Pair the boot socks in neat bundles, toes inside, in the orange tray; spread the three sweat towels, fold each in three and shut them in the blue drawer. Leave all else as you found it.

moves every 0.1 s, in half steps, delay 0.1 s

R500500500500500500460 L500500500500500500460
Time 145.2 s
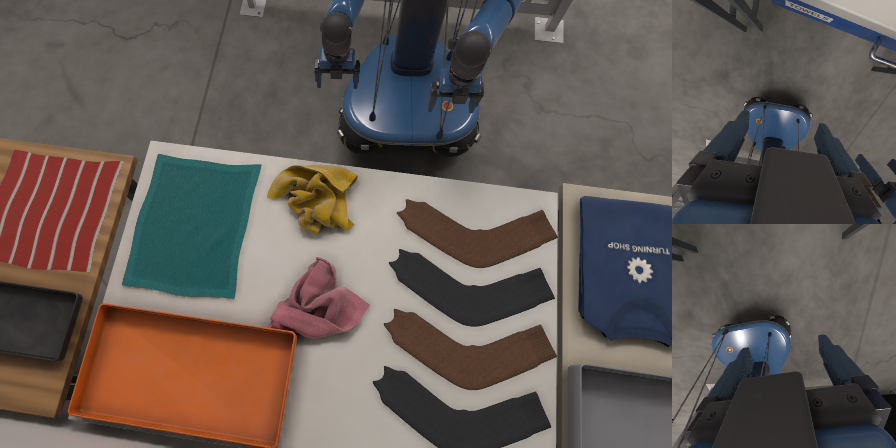C571 R496808462500600500400500505094e521754538 L569781424500600500400500505094e607746490

R512494498498502501460 L513498506498498501460
R530482496494506502460 L533498518496494499460
R551470496492510503466 L557498532491490499500
R570462494490512501500 L575496541489486497500
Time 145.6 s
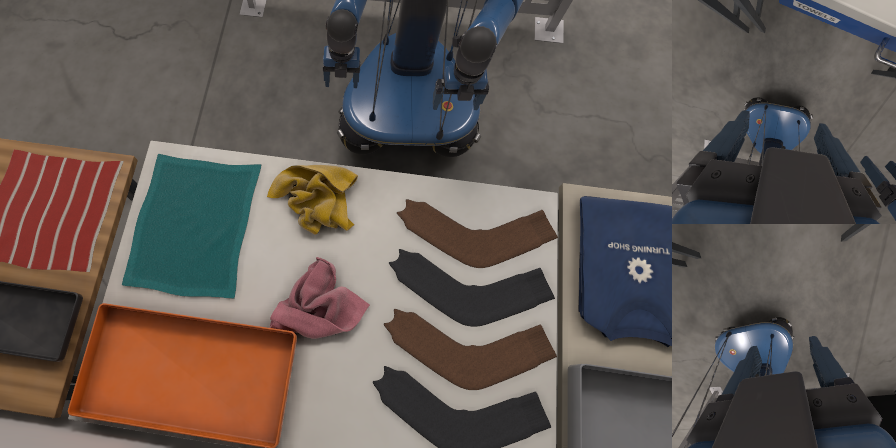C571 R502804461498600496400499510055e521754540 L576781427500600496400500501083e611749496

R578458493486514503500 L585496546487484498467
R579456491486514503500 L587496547487484498500
R578456489488514502500 L585496546487484498500
R578456489488516502500 L585496546488482496500
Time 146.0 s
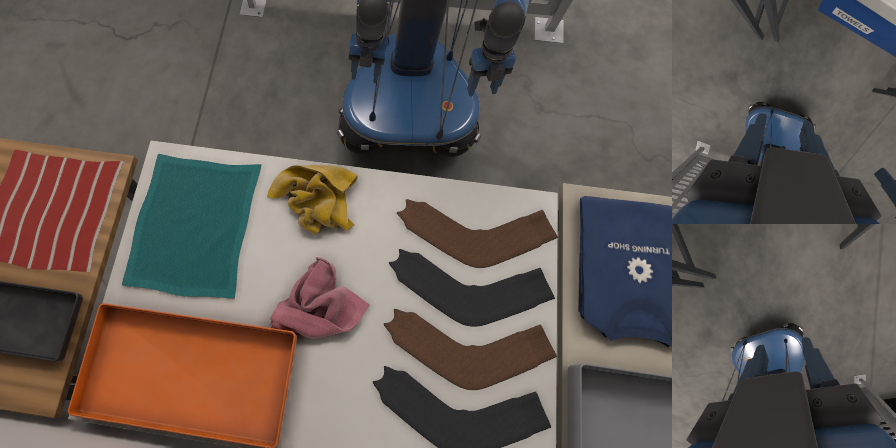C571 R522793459494599486403498522050e518753544 L598779439503599485401501487050e622754513

R578456489486516503500 L585498546488482496500
R579456491486514503500 L585498546487484498500
R579456491488514502500 L587496545487484498500
R579456491488514502500 L585496546486484496500
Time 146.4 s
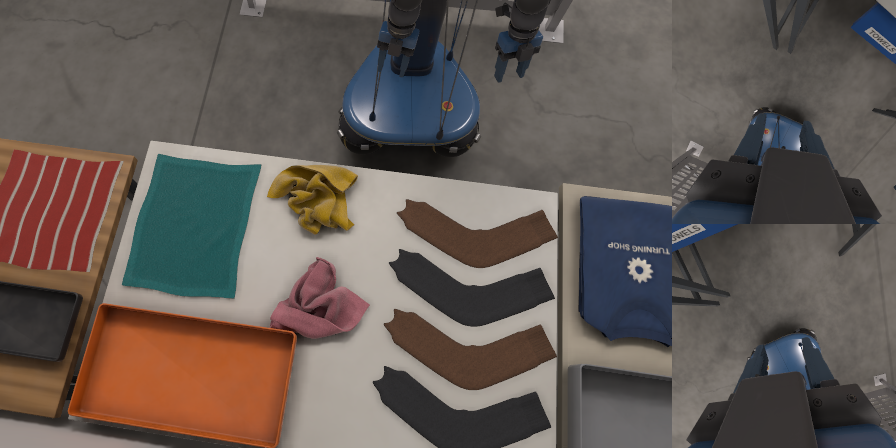C571 R538784457490597477405498532050e515754540 L614779448506597477403500476050e628754533

R567464493488512502500 L572496539489486497500
R549474494492510501500 L554498529493490498500
R528484495496506499500 L530500515495494497500
L510500505
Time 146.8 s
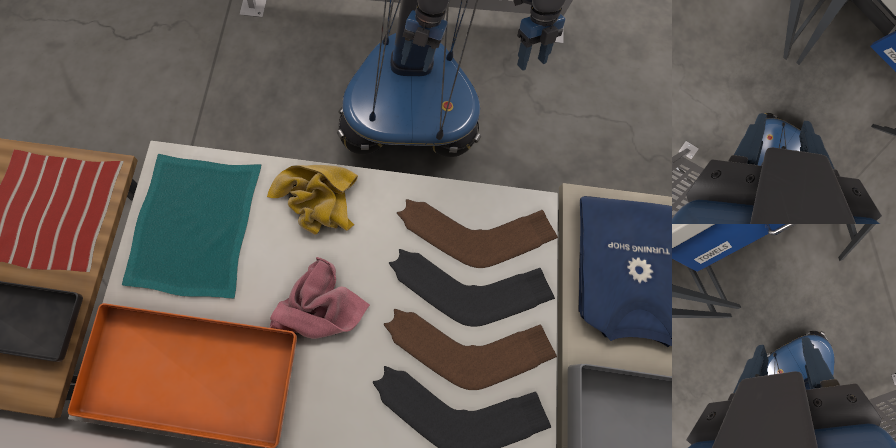C571 R549778455487595472408500539050e516754533 L627778455510595470405500468050e628752546

hold
hold
R500500500
B501500500
B504501499
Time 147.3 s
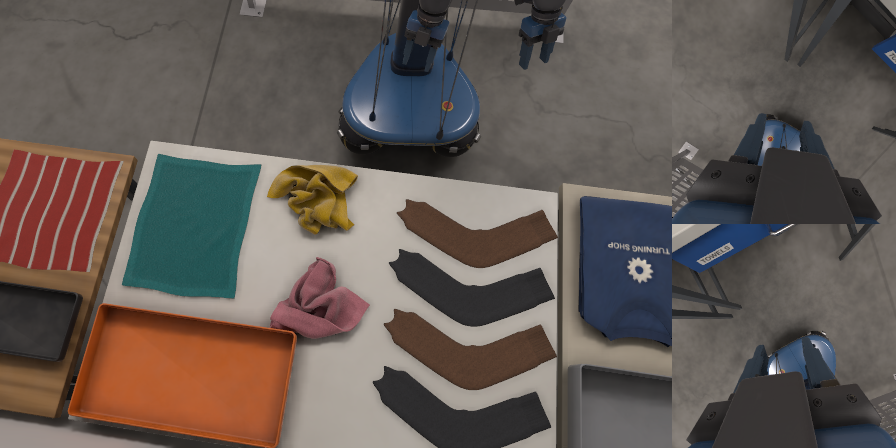C571 R549778455488595472408500539050e516754533 L627778455510595471405500468050e628752546

B508502499
B513502498
B517502498
B521503497
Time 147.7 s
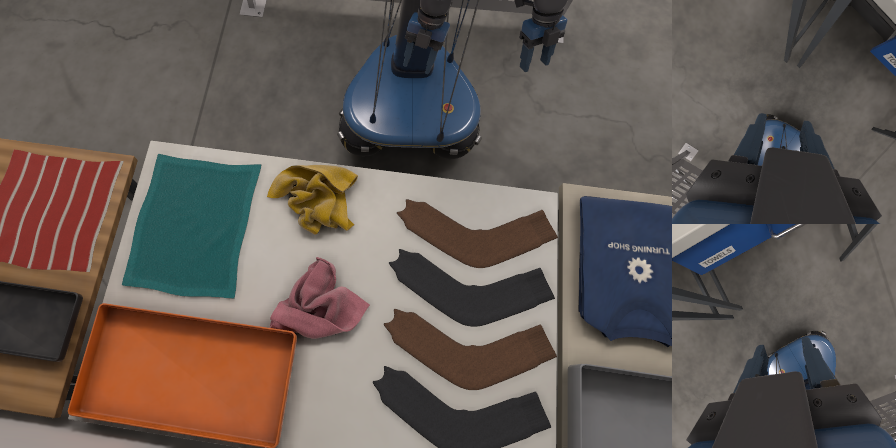C571 R549778450488595472408500540050e517754528 L627778449510595470405500468050e629752540

L499500498 B524504497
B527505496
B530505496
B533505496
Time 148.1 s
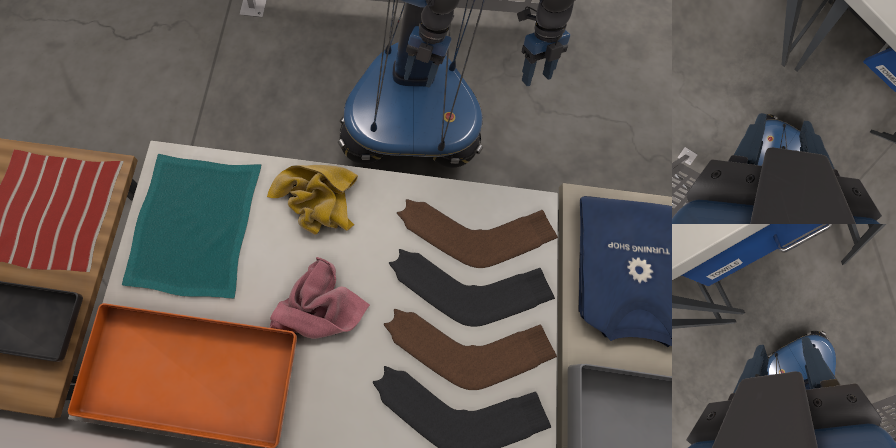C571 R549778440487595472409500541050e518754517 L627778439510595470405500469050e630752528

B536505495
B538506494
B540506494
B541507495
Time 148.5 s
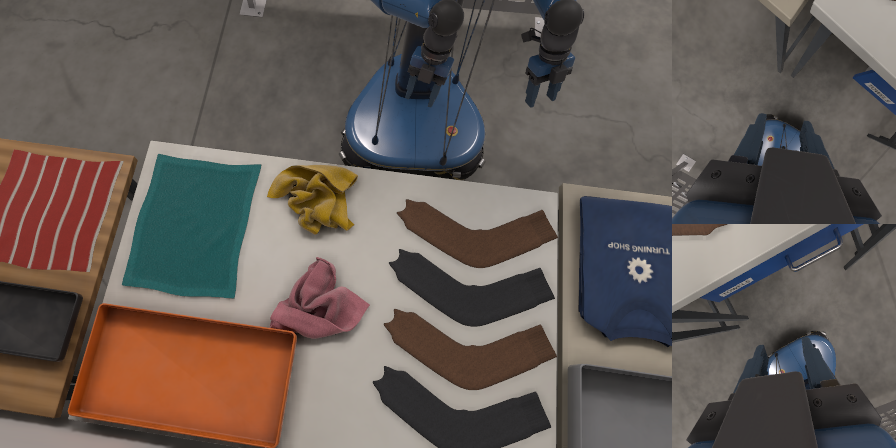C571 R549778424487595472409500542050e519754501 L627778421509595470404500471050e631752510

B542507495
B543507494
B543506494
B543507494
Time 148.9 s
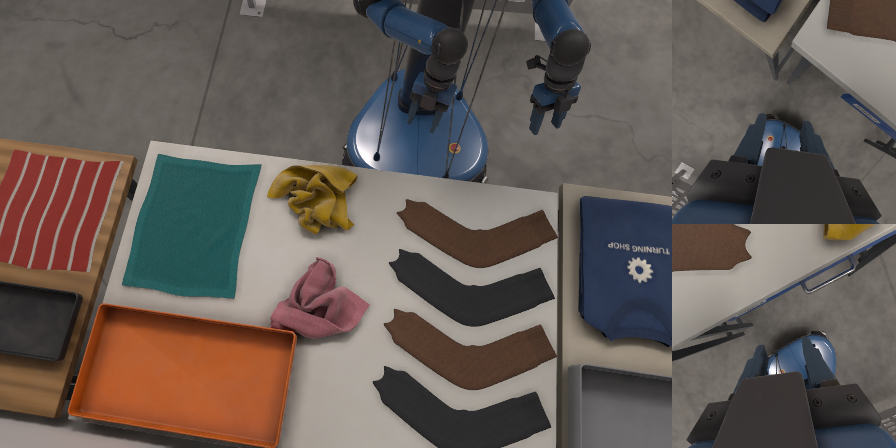C571 R549778403486595472410500544050e520754482 L626778398509595470404500473050e633752489

B543507494
B542507494
B541506494
B539506495
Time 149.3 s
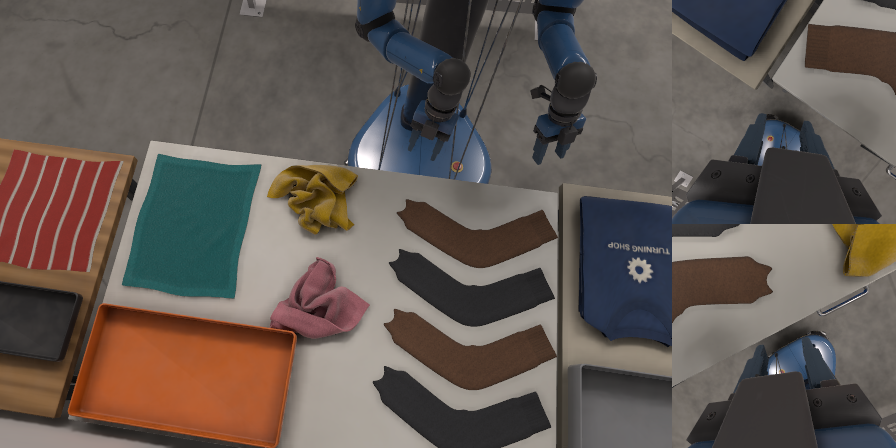C571 R548778386486595473411500545050e521754464 L626778381508595470403500474050e633752469

B537506495
B535505495
B533505495
B529505496
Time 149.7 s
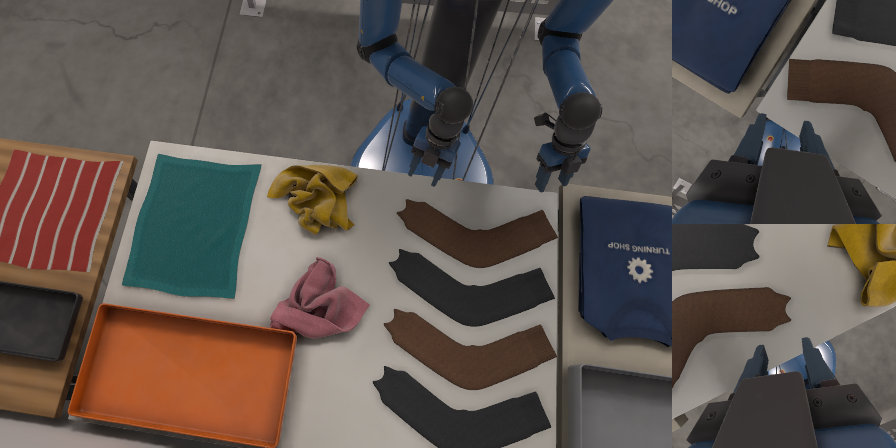C571 R547778368485595473412500547050e521754449 L624778361508595470403500476050e634752452

B526504497
B523503497
B519503497
B515503498
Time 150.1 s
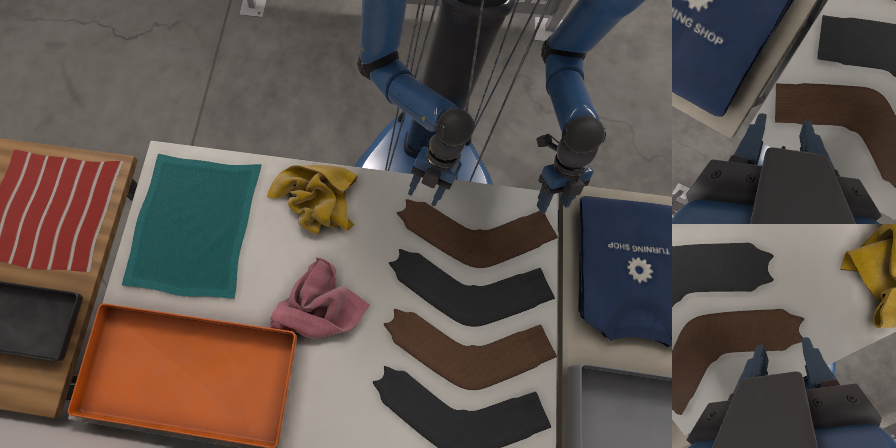C571 R546778358485595473412500548050e521754439 L624778350507595470403500477050e634752441

B511502499
B507501499
hold
hold
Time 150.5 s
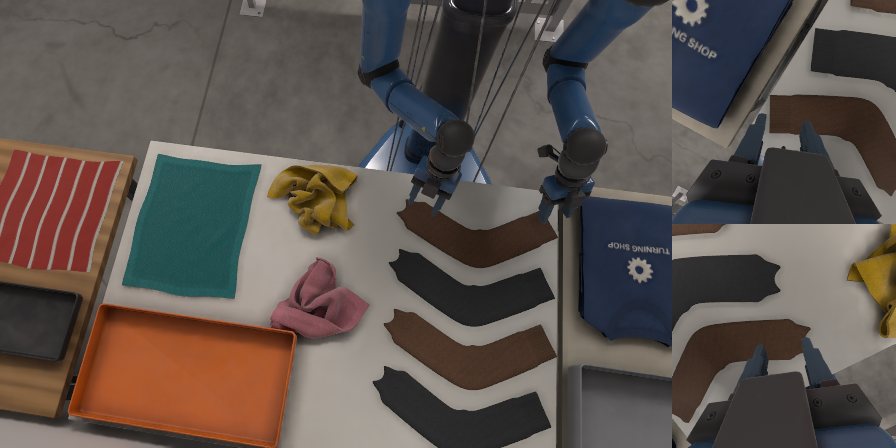C571 R546778355485595473412500548050e521754436 L623778347507595470403500477050e634752437

hold
hold
hold
hold
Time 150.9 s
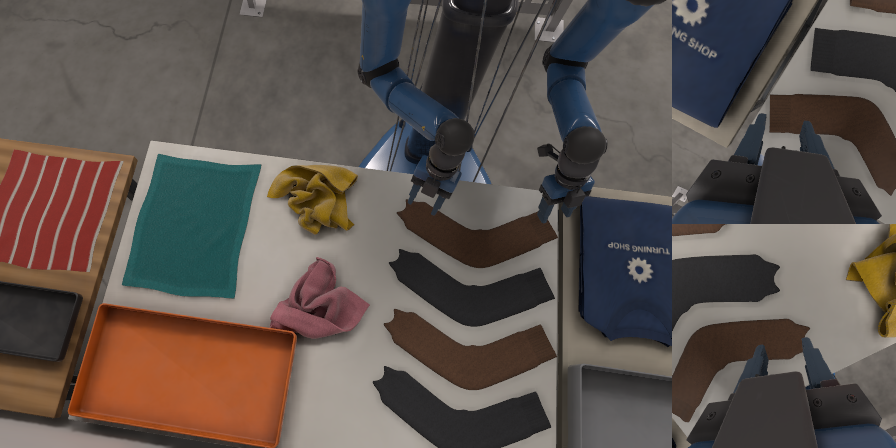C571 R546778355485595473412500548050e521754436 L623778347507595470403500477050e634752438

E504496
E520481
E537464
E542459
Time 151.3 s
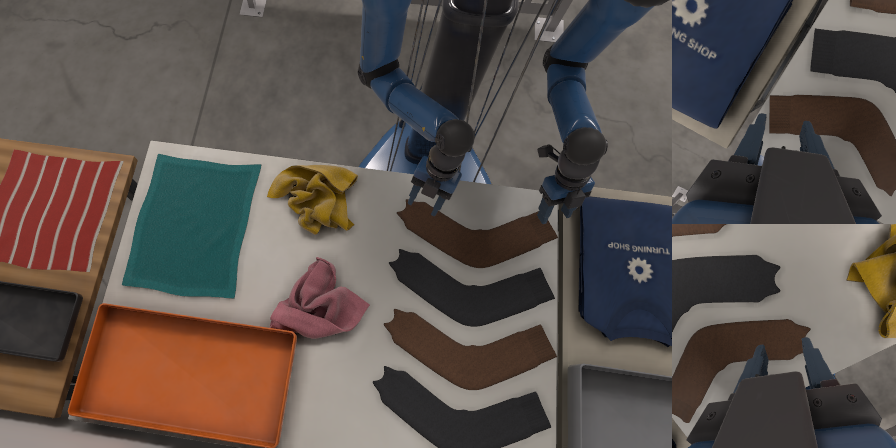C571 R546778355485595473412500548050e521754436 L623778347507595470403500477050e634752438

E530470
hold
hold
hold
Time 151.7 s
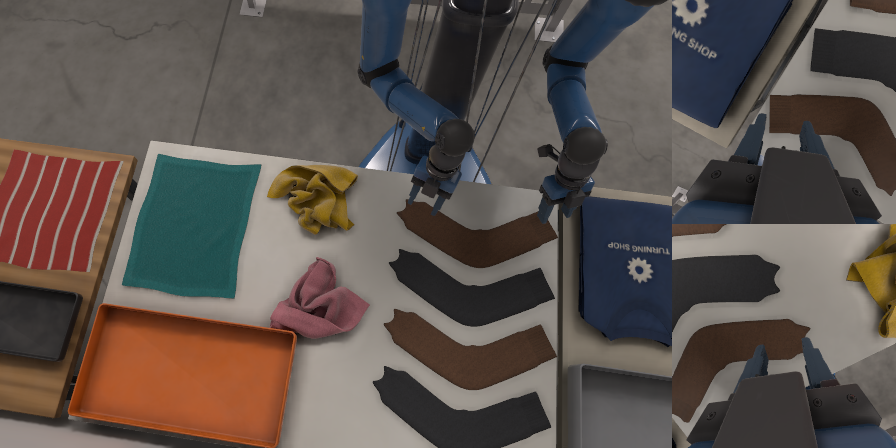C571 R546778355485595473412500548050e521754436 L623778347507595470403500477050e634752438

hold
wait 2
R502512500505502497510 L498512499507498502510
R501528498513504493500 L495528495514494505500
R503540495518504489500 L492540492518492506500
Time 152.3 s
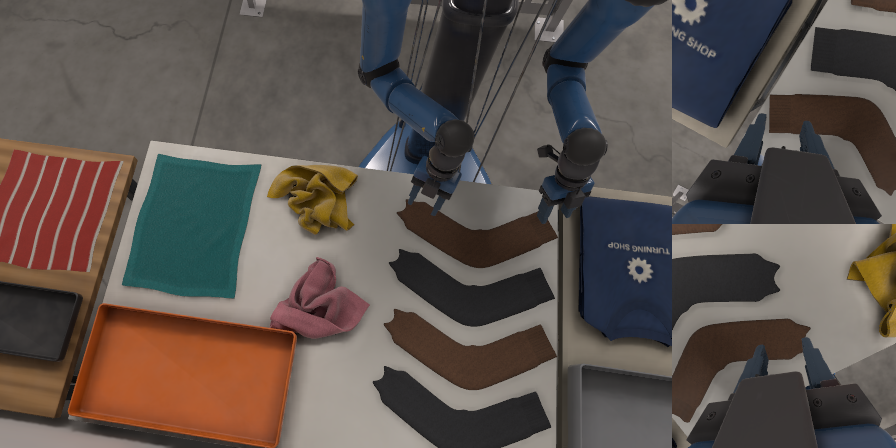C571 R546780355486596476413500549050e522755435 L623780347506596473403500476050e633753435

R502550493521506486500 L489550490524490506500
R502554493521506486500 L487554491527490508500
R505552495521506486500 L490550492525490508500
R503540497518506489500 L493540496520492505500
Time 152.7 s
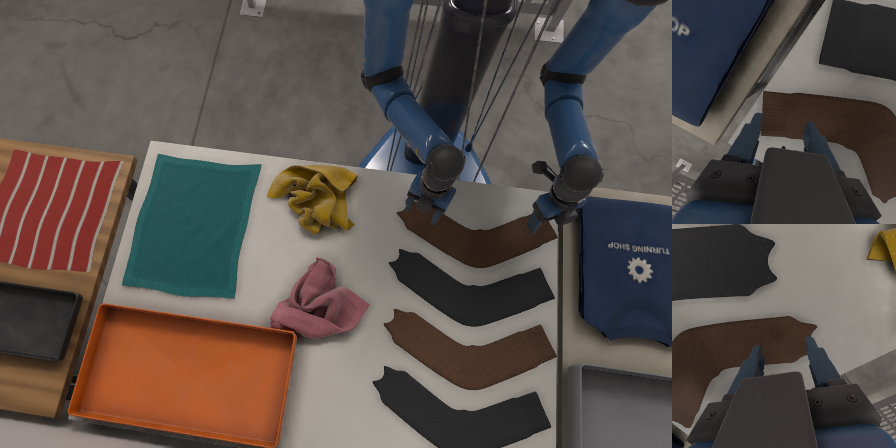C571 R547792354495600492415500553060e524755430 L621792345502600492405500469060e631754425

R501526498511504493500 L493526498513496503500
R502512501505502497500 L496512499507498502500
L500502500
hold
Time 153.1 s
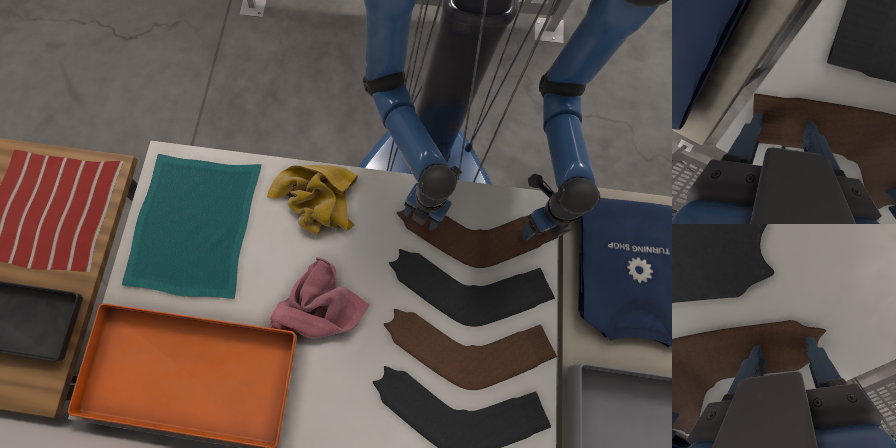C571 R548797353500600500416500555060e524754428 L620797344500600501406500466060e630754421

R500500500
L500502500
R500510500 L500510500
R500518500 L500518500
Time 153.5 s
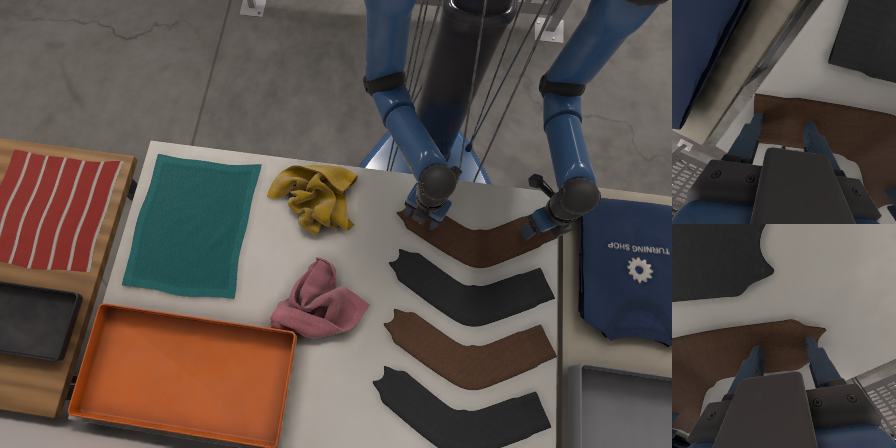C571 R548798353500600500416500555060e524754428 L620798344500600501406500466060e630754422

R500514500 L500514500
hold
hold
R503504497500498500497 L495504497500500500497
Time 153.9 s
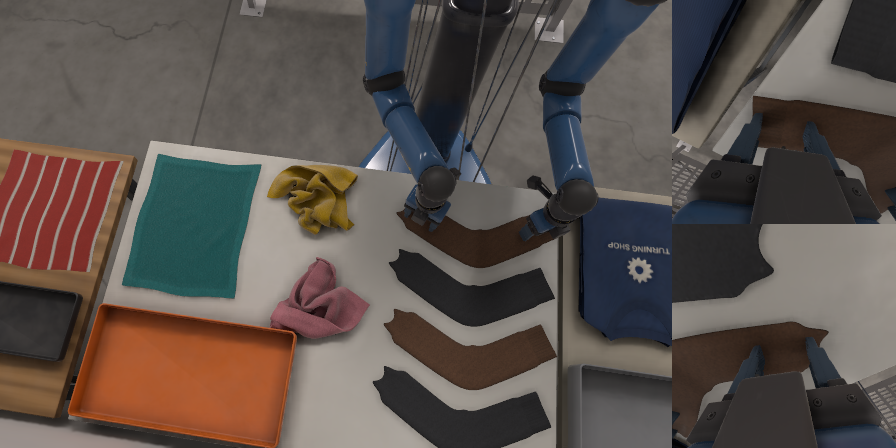C571 R548799353500600500416500555060e524754428 L620799344500600500406500466060e630754422

R507504494 L489504497500500500508
R511504493 L487504497
R511504493502500500496 L489504497
R511504493502500500497 L488504495500500502497
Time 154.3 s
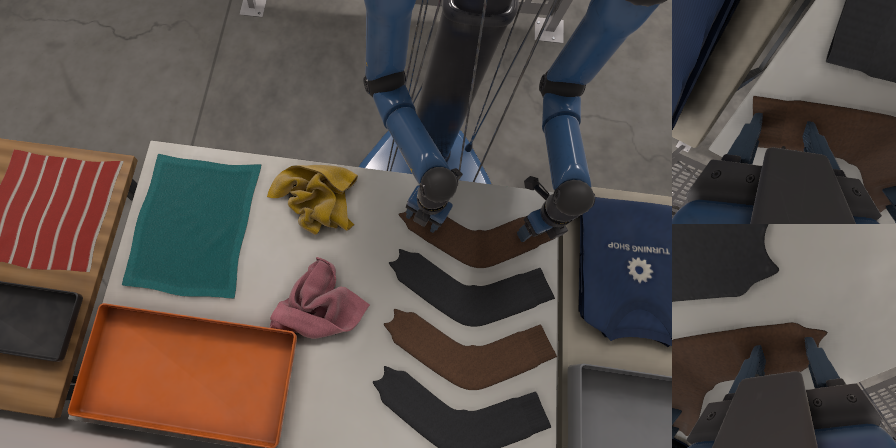C571 R549799352500600500416500554056e525754427 L617799344500600500406500466057e630754421

R511504493 L488504495
R511504493500500500497 L488504495
R510504491 L488504495500500500508
R510504491500500500497 L488504495500500500497
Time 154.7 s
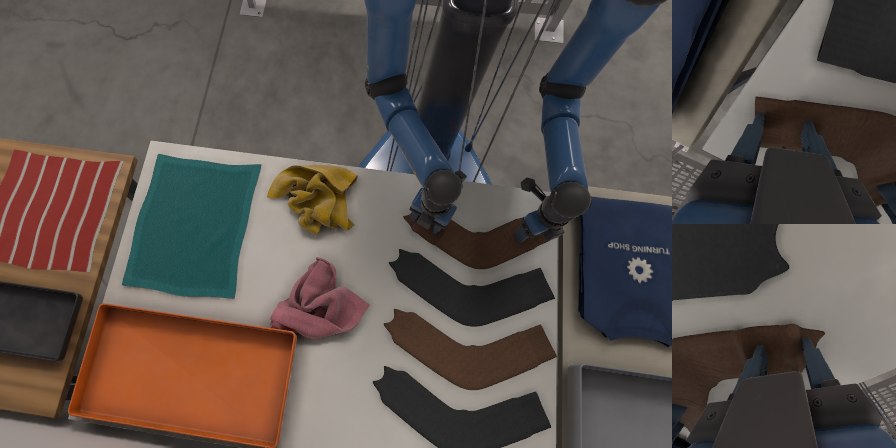C571 R552799351500600500416500554051e526754425 L615799343500600500406500465054e630754420

R511504493 L489504497
R505504497500500500497 L491504498
hold
R500504500500500500497 L500504500500500500497
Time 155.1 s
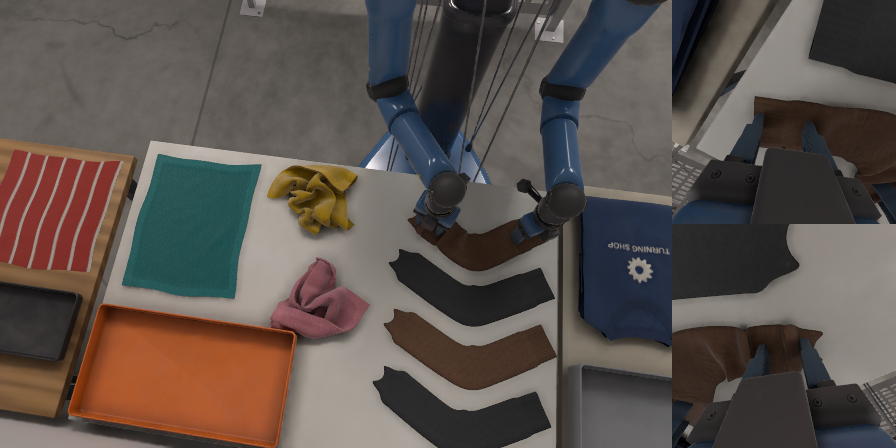C571 R553799350500600500416500554045e526754424 L614799342500600500406500465051e630754419

hold
R500504500500500502497 L500504500500500500497
hold
R500504500502500500497 L500504500500500502497
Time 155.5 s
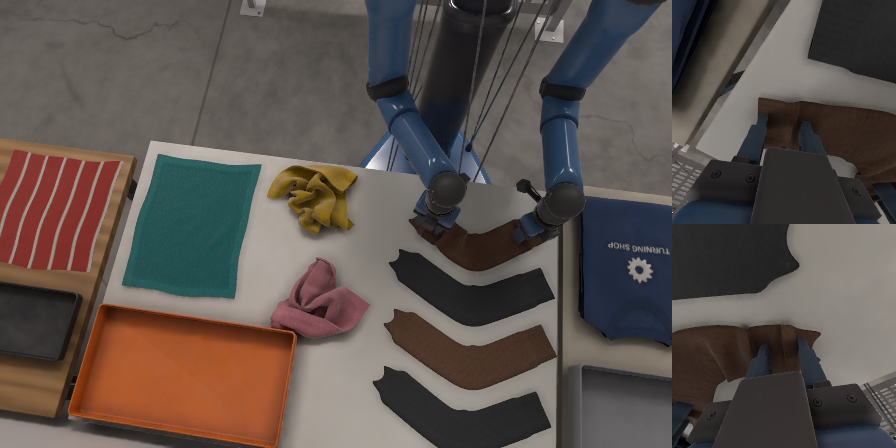C571 R553799350500600500416500554039e526754424 L614799342500600500406500465046e630754419

hold
R500504500500500500497 L500504500502500500497
hold
R498504500500500500497 L500504498500500500497
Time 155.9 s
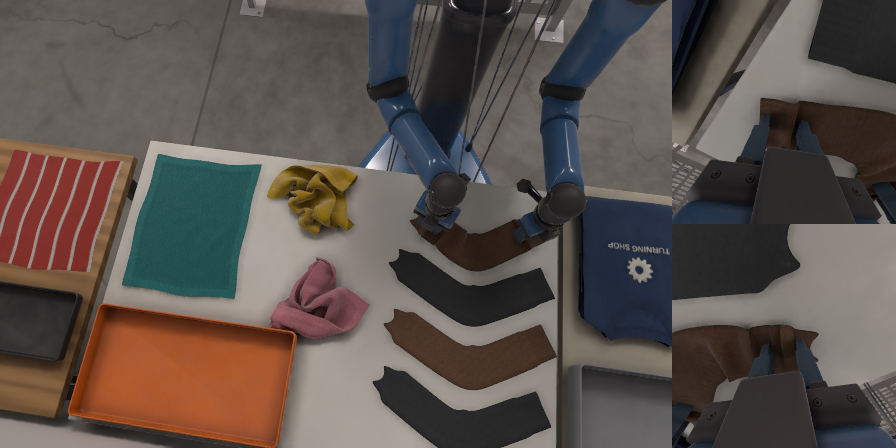C571 R553799350500600500416500554033e526754424 L614799342500600500406500465040e630755419

R498504500500500500494 L500504500500500500494
R500504502500500502494 L500504500500500500494
R500504502500500502494 L500504500500500500494
R500504500502500500494 L500504500500500500494
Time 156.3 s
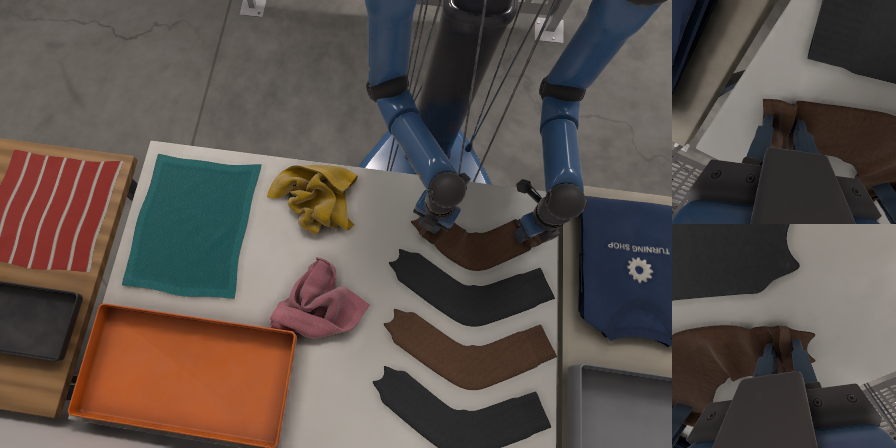C571 R553799350500600499416500554022e526754424 L614799342500600500406500465028e630754419

R500504500502500500494 L500504500500500500494
R500504500500500500494 L500504500500500500494
R498504500500500500494 L500504500500500500494
R498504500500500500496 L500504500500500500494
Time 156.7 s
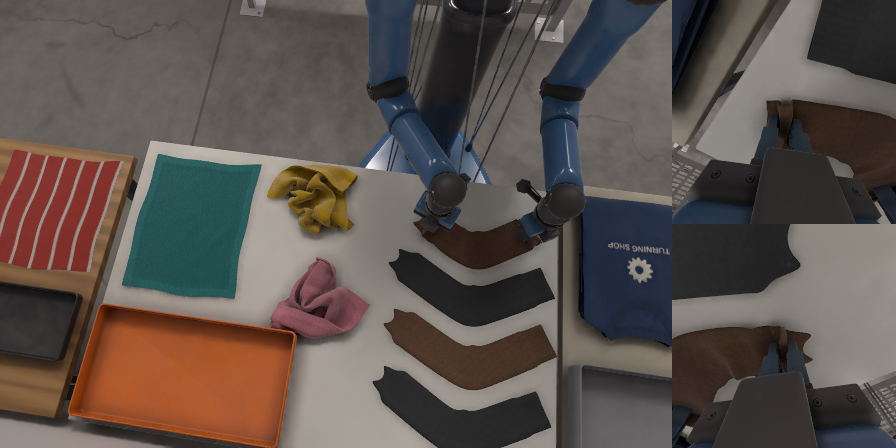C571 R553799350500600500416500554010e526754424 L614799342500600500406500465017e630754419

R500504502500500502497 L500504500500500500494
L500504500500500502495
R500502500500500500497 L500502500500500500497
R500490498498500500500 L500490498498500499497
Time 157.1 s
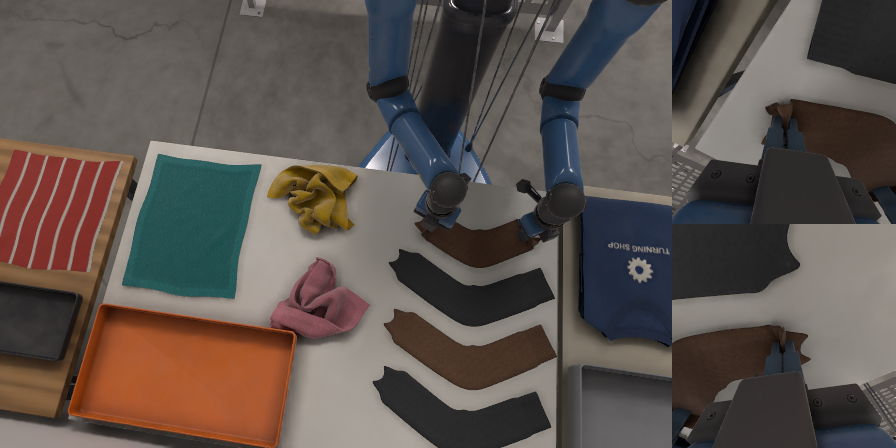C571 R553799350500600500416500554004e526754424 L614799342500600500406500465007e630755419

R497472497495500503500 L499472496493502498500
R498450490488500509500 L500450490486500495497
R498436482484500512500 L498436482482500494500
R495432472484500510504 L495432472482500492500
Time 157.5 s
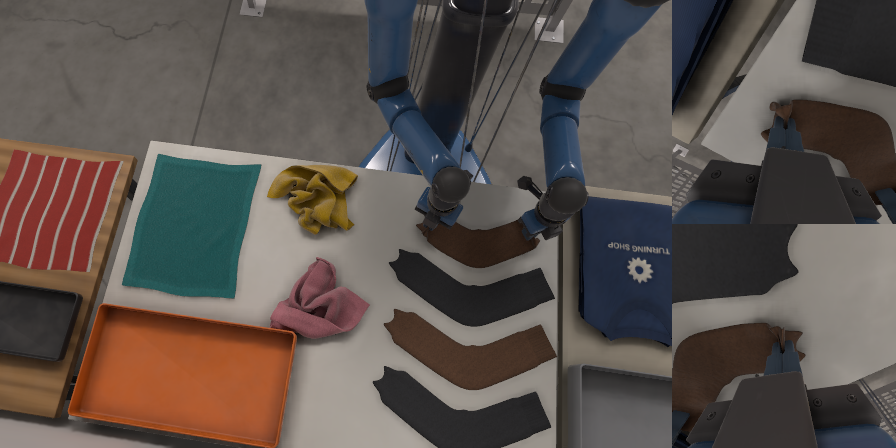C571 R553789347494599491416500554004e527754423 L613789340503599490406500466004e630755419

R493434463484500510500 L493434465482500492504
R493440454484500512500 L493440454482500494500
R493446448484500510500 L493446446484500496500
R492454442486500510500 L491452440484500494500
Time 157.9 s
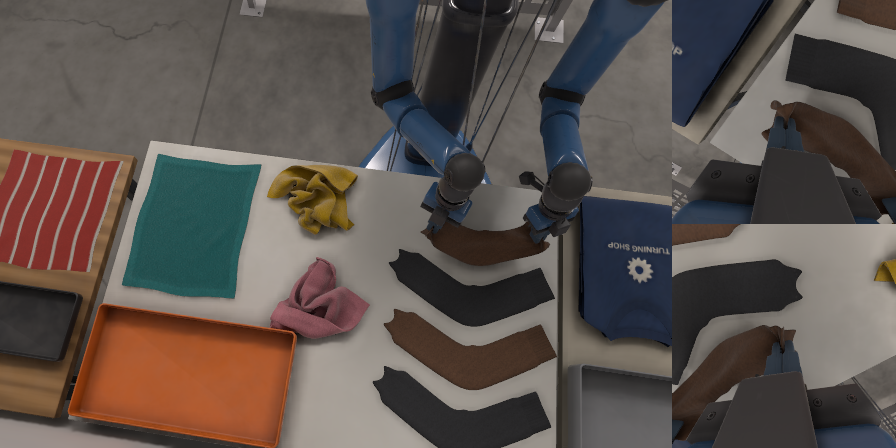C571 R551777339487597481416500554004e530753416 L612777332508597478406500466004e628754411

R488460437486500510500 L488460437484500494500
R489470433489500507500 L487472433489500497500
R489482431 L489482431
R488488429502500500500 L489488431502500500500
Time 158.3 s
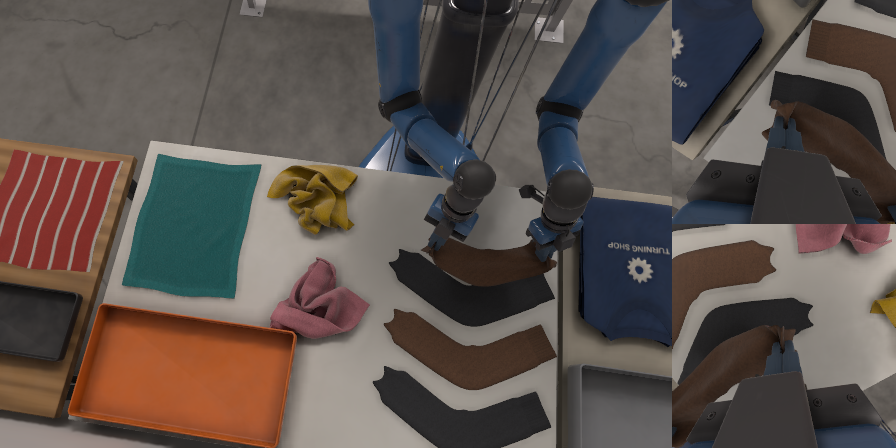C571 R549769325482594473416500554004e534750405 L610769317511595470406500466004e624753399

R488490429503500497500 L488490429504500501500
R488490429503500497500 L488490429505500503500
R489492431503500497500 L489492431503500503500
R489492433503500497500 L489494431502500501500
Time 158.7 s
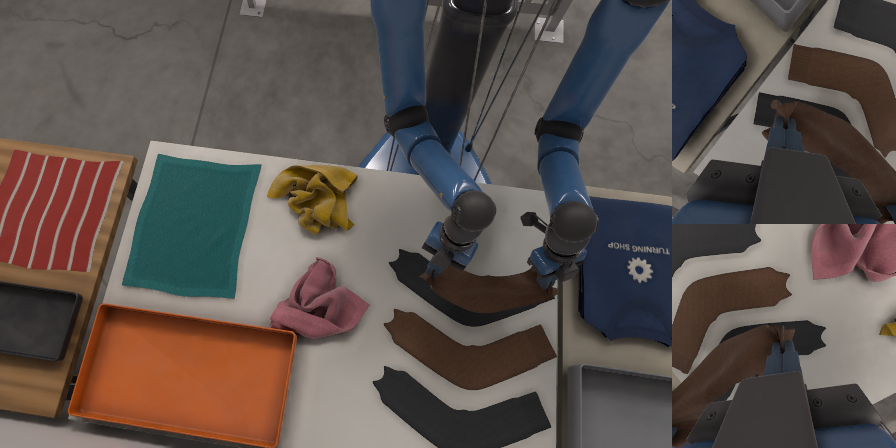C571 R546767307484596476416499555004e535743391 L607767299510596473406500466004e620748383

R487494431503500497500 L489494431504500501500
R488496429503500497500 L489494431505500503500
R489496431503500497500 L489496431
R490496445501500498500 L492498444502500501500
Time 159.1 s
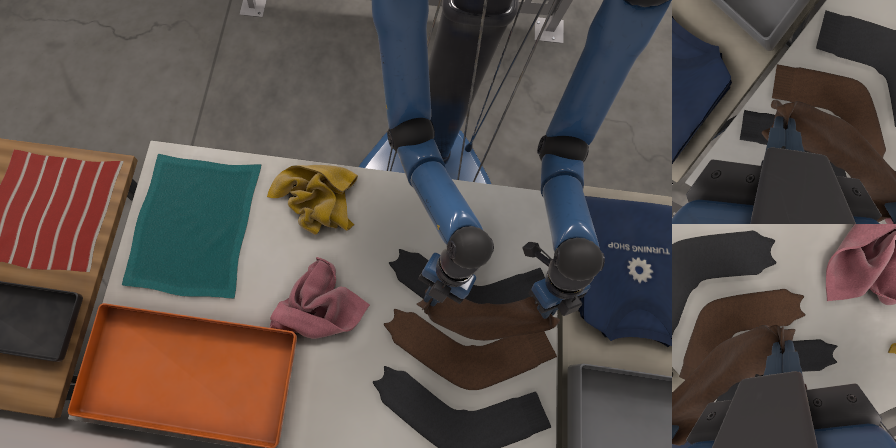C571 R544766291486597479416499555004e535735377 L604766283509597477406500466004e617740369

R495498462 L494498460
R497498480500500500500 L495498481
hold
L500498502
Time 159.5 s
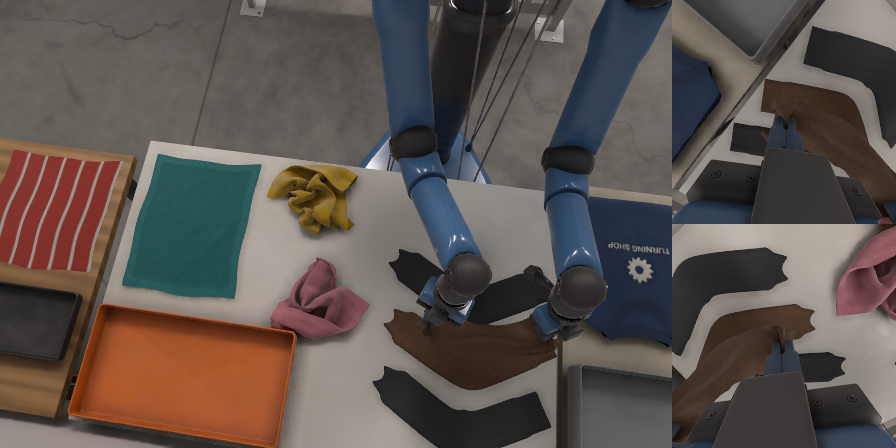C571 R543766285486597480416499555004e535731372 L603766278508597477406500466004e616737364

L500498502
hold
hold
hold
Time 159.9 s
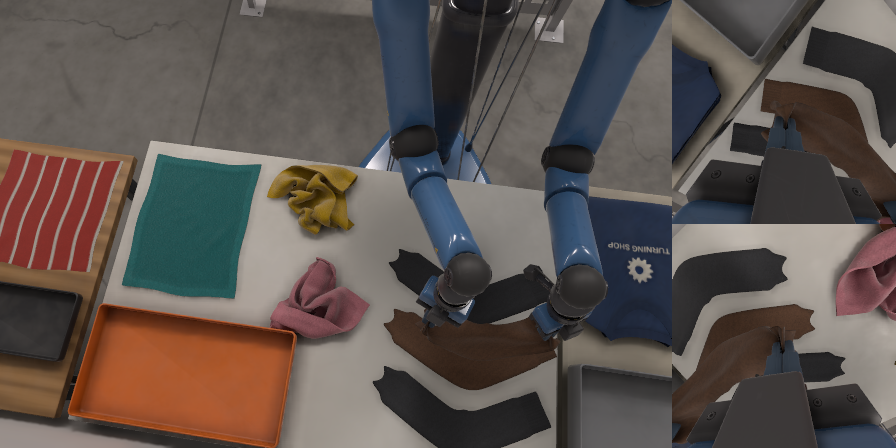C571 R543766286486597480416500555004e535731373 L603766278508597477406500466004e617737364

hold
hold
R500500498 L500498498
R497500488 L499500488
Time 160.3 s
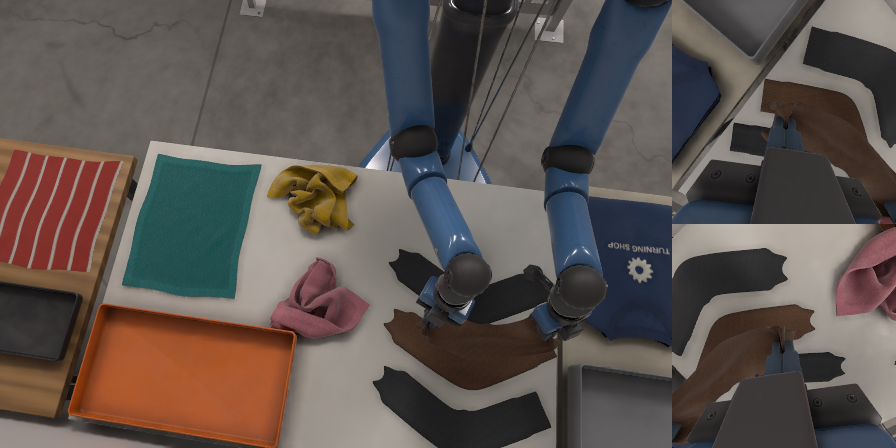C571 R543766285486597480416499555004e535731372 L603766277508597477406500466004e616737364

R496500474 L496500474
R495502462 L492502461
R492504452 L491504449
R491504449 L491506447
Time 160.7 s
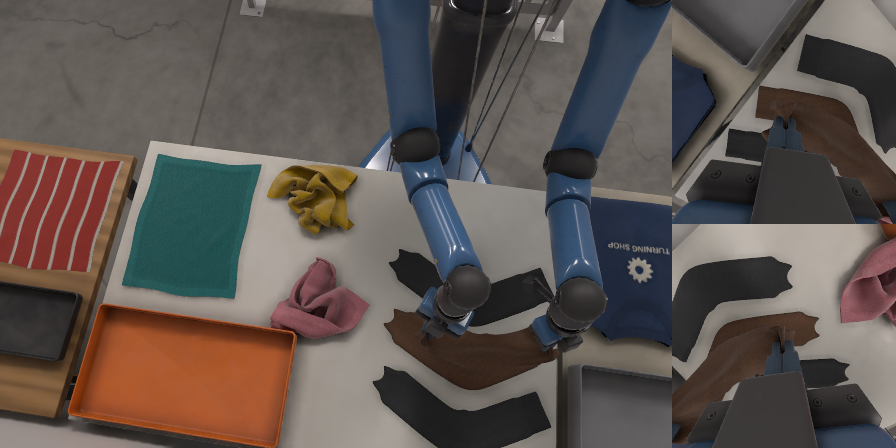C571 R542766277486597480416499555004e535725366 L602766269509597478406500466004e615731357

R492508451498500500500 L489508449498500500500
R492514452 L490512451
R491520457496500501500 L492518452496500499500
R495532470 L496532468
